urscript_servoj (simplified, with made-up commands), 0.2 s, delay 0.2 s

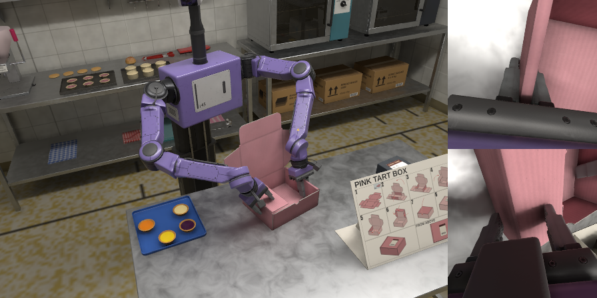R joints 58 34 113 76 -67 -81 -124, 575 -100 924, 2 52 -85, 2 85 52, 62. L joints 97 21 47 84 -84 -49 -101, 578 121 863, 29 -2 -96, -7 -100 0, 13. Torso joints 838. Base. Camera 1356 -783 1838, -70 47 -54, 59 81 -7
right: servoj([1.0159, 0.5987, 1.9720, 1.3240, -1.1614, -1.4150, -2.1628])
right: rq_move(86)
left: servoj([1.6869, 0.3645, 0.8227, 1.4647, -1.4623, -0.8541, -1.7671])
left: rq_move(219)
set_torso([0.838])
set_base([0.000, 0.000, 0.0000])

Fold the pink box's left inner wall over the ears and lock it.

right: servoj([1.1522, 0.4326, 1.7908, 1.2309, -1.3239, -1.6092, -1.8832])
left: servoj([1.6702, 0.3556, 0.8026, 1.4545, -1.5512, -0.8048, -1.7234])
left: rq_move(236)
set_torso([0.836])
set_base([0.000, 0.000, -0.0002])
